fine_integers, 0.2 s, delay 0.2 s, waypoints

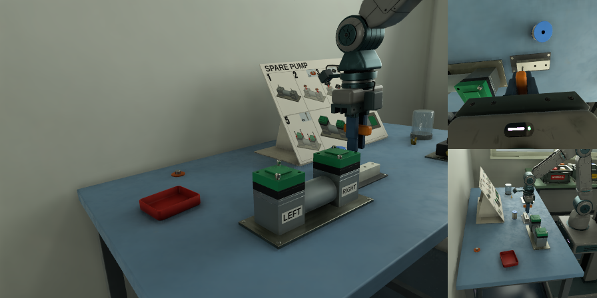R 441 -24 88, -1 -1 -100, 2 -100 1, 15. Base. Camera 44 563 275, 82 -51 -26, -55 -83 -6
44112,-2387,8843,31310,304,-183,1500,0,0,0

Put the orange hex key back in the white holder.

44094,-2437,7822,31311,302,-178,0,0,0,1
